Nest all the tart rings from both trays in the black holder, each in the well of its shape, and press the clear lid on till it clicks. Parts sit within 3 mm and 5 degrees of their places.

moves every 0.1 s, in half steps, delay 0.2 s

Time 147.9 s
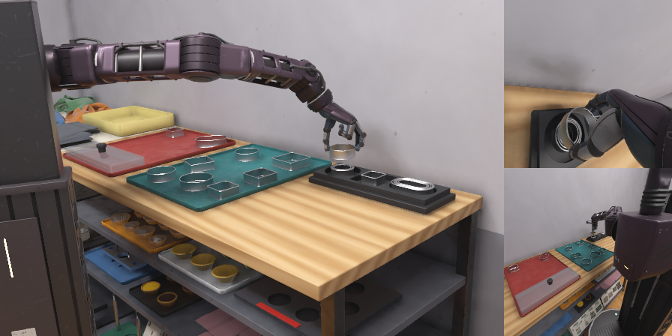C516 R549579561500600500600500491060t512503605i520575605m505575605r491536547l482535543e468519529

R498530506484500501500
R496526506
R496518502
R496510500
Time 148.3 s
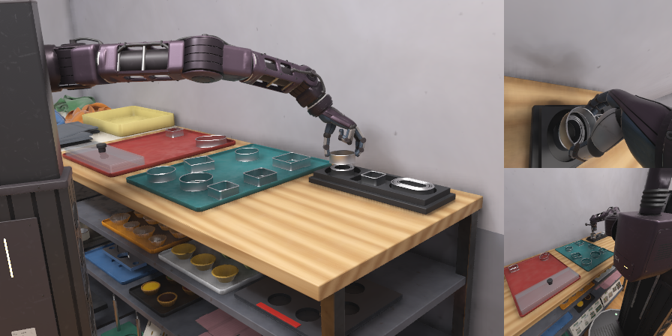C516 R549585562499600491600500491060t512503605i520575605m505575605r491536547l482535543e470520533

R498506498
R498504498t502512500
R496506500
R496508502
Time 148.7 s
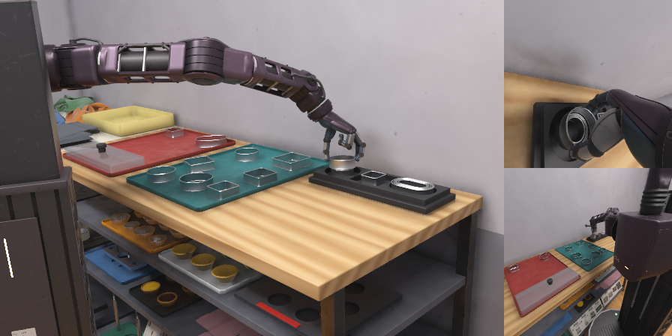C516 R549586561499600491600500491060t512503605i520575605m505575605r491536547l482535543e470521533

R496506502
hold
hold
hold
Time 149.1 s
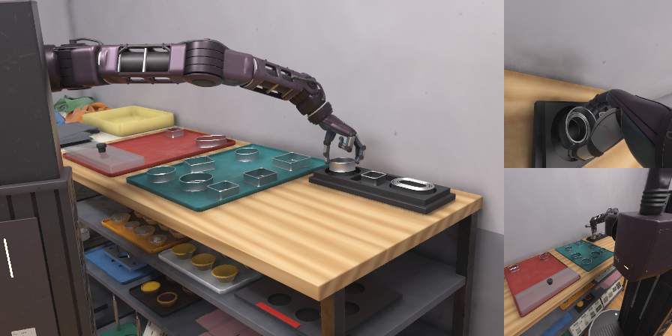C516 R549588561499600492600500491060t513503605i520575605m505574605r491536547l482535543e470522534

R498510500508500498500
R498520498514500499500t499512500
R496522496512500499500
R496518498
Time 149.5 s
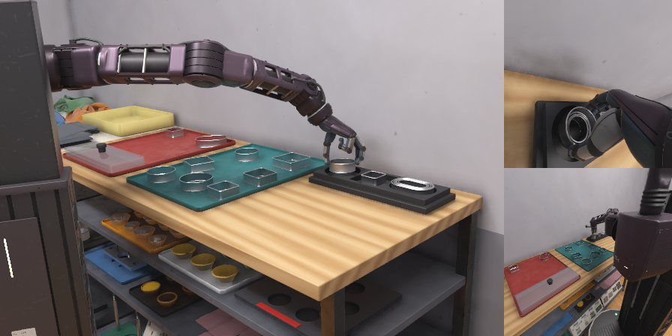C516 R549590561500600496600500491060t513503605i520575605m505574605r491536547l482535543e469523532

hold
R498502502500500500500
hold
hold
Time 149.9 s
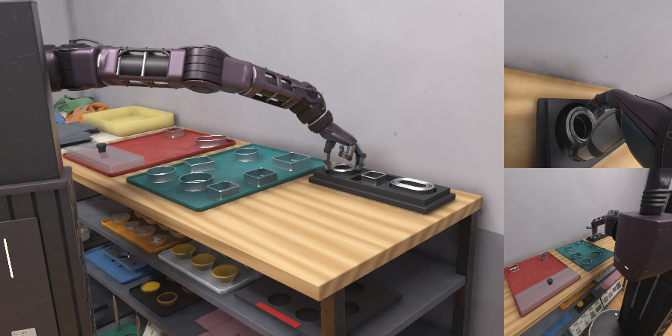C516 R549592561500600498600500491060t512503605i520575605m505575605r491536547l482535543e469525532

R496500502t500509500i499496500m501495500
Rt500503500i500499500m500498500
Rt500499500i500501500m500501500
R498496502t500497500i500503500m500503500
R496476502t500495500i500505500m500505500
R492452508t501489499i500511500m500512500r500500501l500498502
R473440525500498500500t501492500i500509500m500509500r500498505l500499502
